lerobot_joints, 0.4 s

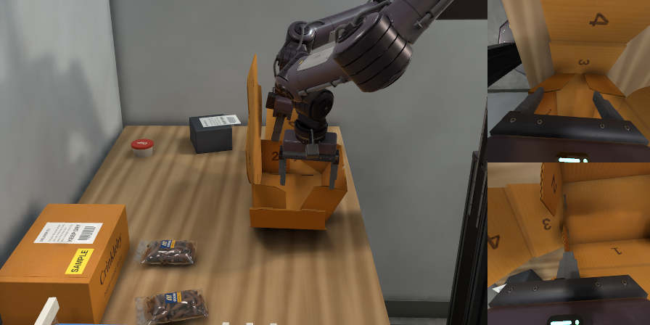R joints 2 37 -28 97 -51 -56 87, 410 -225 894, 21 -1 -98, 4 100 0, 0. L joints 50 34 -95 98 -52 -30 44, 339 51 902, 1 -21 -98, 99 -9 3, 97. Torso joints 945. Base. Camera 408 1242 1501, 5 -90 -42, -100 -5 -2
{"right_j1.pos": 1.7, "right_j2.pos": 37.4, "right_j3.pos": -28.1, "right_j4.pos": 96.7, "right_j5.pos": -51.3, "right_j6.pos": -56.5, "right_j7.pos": 87.1, "right_grip.pos": 0, "left_j1.pos": 49.7, "left_j2.pos": 34.3, "left_j3.pos": -94.7, "left_j4.pos": 98.0, "left_j5.pos": -52.2, "left_j6.pos": -29.5, "left_j7.pos": 44.4, "left_grip.pos": 88, "t1.pos": 945.1, "forward.pos": 0.0, "left.pos": 0.0, "turn_left.pos": 0.0}

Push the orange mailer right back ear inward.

{"right_j1.pos": 1.8, "right_j2.pos": 37.3, "right_j3.pos": -28.2, "right_j4.pos": 96.4, "right_j5.pos": -51.3, "right_j6.pos": -56.3, "right_j7.pos": 87.0, "right_grip.pos": 0, "left_j1.pos": 50.0, "left_j2.pos": 32.0, "left_j3.pos": -93.5, "left_j4.pos": 93.1, "left_j5.pos": -51.6, "left_j6.pos": -28.5, "left_j7.pos": 43.9, "left_grip.pos": 88, "t1.pos": 944.5, "forward.pos": 0.1, "left.pos": 0.0, "turn_left.pos": 0.0}
